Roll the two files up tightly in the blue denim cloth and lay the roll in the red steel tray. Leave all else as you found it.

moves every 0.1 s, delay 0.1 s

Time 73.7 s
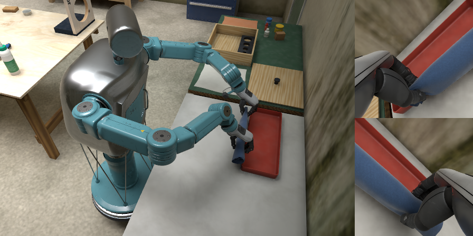C546 R568721425500600500595500470023t515526624i521563625m504564626e492664384 L584719474500600500405500530003t516466625i521448626m505449626e531684549

R522504515 L524504514
R527504502 L528504501
R528505494 L528506493
R527507493 L525508493e505497481
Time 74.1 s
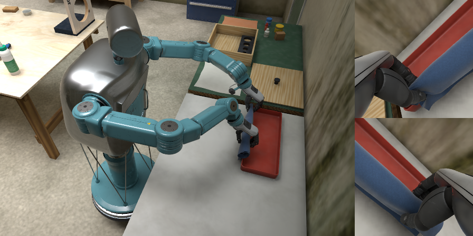C546 R578723430499600500595501470023t515526624i521563625m504564626e496667394 L594722478500600500405500530003t516466625i521448626m505449626e532684546

R521510494 L519512495i499514494
R514513496 L512514497
R508514497 L506515498
R504513498 L503514499
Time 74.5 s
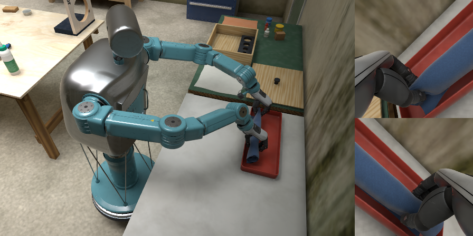C546 R585727428499600500595501470023t515526624i521563626m504564626e498670400 L601726476500600500405500530003t516466625i522449626m505449626e533684541

R502512499e500512503 L501513499
R502511499e500513504 L500511499
L500507500
hold
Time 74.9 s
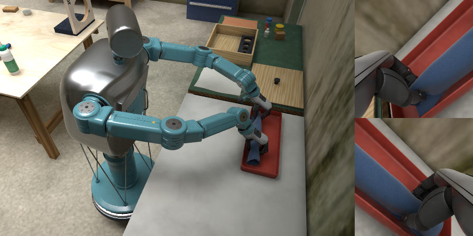C546 R586733428500600500595500470022t515526624i521563625m504564626e498675403 L602731476500600500405500530003t516466625i522449626m505449626e532686540

L500501500
hold
R500501500
hold
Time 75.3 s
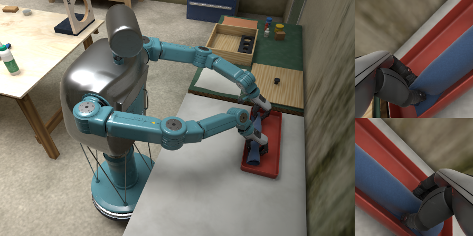C546 R587733428500600500595500470022t515526624i521563625m504564626e498675403 L602732476500600500405500530003t516466625i522449626m505449626e532686540

Rt501511498i500494499m500496499 Lt501479493i498511496m499505497
R501501499t501502500i500503500m500504500 L501500500t500495497i499496500m499492500
R502501499t501491500i500514500m500514500 L502500500t499514499i500474501m499475500
R503501499t500486500i500518500m500517500 L502500499t499522499i500472500m500472500
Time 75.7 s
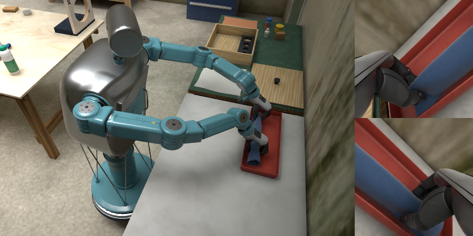C546 R587733427500600500595500470029t515525625i521567626m504570626e498676403 L602732476500600500405500530012t516467624i522441627m504439626e532686540

Rt500485500i500515500 L502500499t499523500i499478498m500480499
R502500500t500492500 Lt500512500i499490498m500490499
R502500500i500502500 L501500500
R502500500 L502500500m500499500
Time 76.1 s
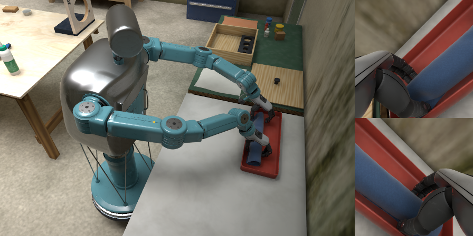C546 R588733427500600500595500470054t515513625i521582626m504582626e498676404 L603732476500600500405500530054t515488624i521419625m504419625e532686539

L502500499
R502500499
R502500499 L501500499
R502500499 L502500500
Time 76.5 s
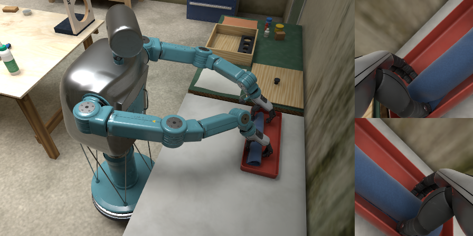C546 R589733427500600500595500470055t515511625i521582626m504582626e498676405 L603732475500600500405500530055t515489624i521419625m504418625e533686539

R502500500
Rt500501500 L501500499
L501500499
L502500499
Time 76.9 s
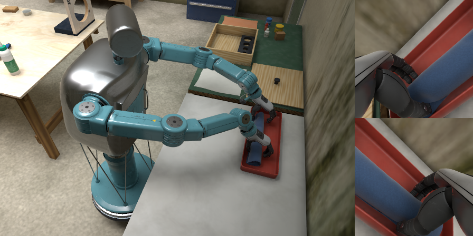C546 R589733427500600500595500470055t515512625i521582626m504582626e498676407 L604732475500600500405500530055t515489624i521419625m504418625e533686538

R500495500 L502496500
R500486500 L500487500
R498477500 L499479502
R496473499 L497475503
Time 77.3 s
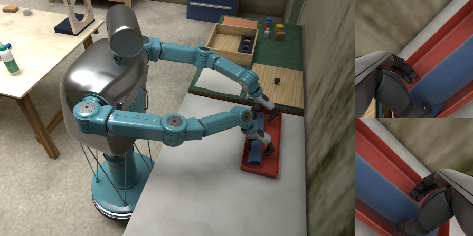C546 R589730427500600500595500470055t515512625i521582626m504582626e498675406 L604729475500600500405500530055t515489624i521419625m504418625e533685538

R490473496 L492475507
R478474493 L484475513
R467473489 L477474520
R460473486 L472473524e493489536
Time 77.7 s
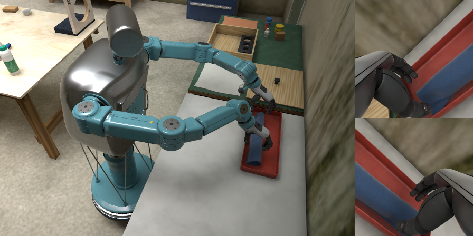C546 R583718425501600500595499470055t515512625i521582626m504582626e497668396 L600718479500600500405500530055t515489624i521418625m504418625e533682543

R458474485 L470474526
R459475486 L471476525
R464478488 L475478522
R473484491 L482484516
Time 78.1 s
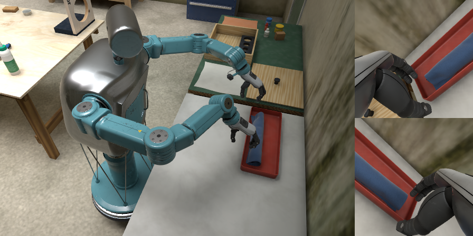C546 R565707419501600500595499470055t515512625i521582626m504582626e489661377 L588707490501600500405501530055t515489624i521418625m504418625e529678558

R483491494 L489491510
R492496498 L495497504
L499499501
hold
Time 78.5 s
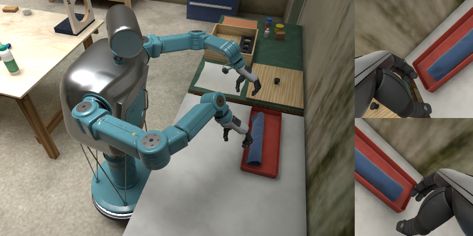C546 R559704417500600500595500470055t515512625i521582626m504582626e484658371 L583704493500600500405500530055t515489624i521418625m504418625e527676563

hold
L500500500
hold
hold
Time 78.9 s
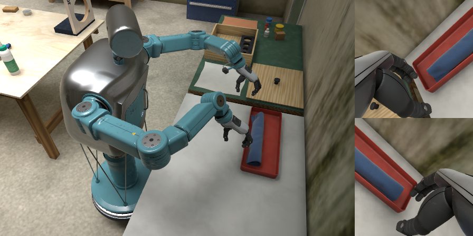C546 R559704417500600500595500470055t515512625i521582626m504582626e484658371 L584704493500600500405500530055t515489624i521418625m504418625e527676563

hold
hold
hold
hold
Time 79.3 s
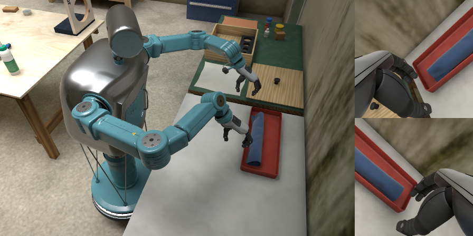C546 R559704417500600500595500470055t515512625i521582626m504582626e484658371 L584704493500600500405500530055t515489624i521418625m504418625e527676563

done
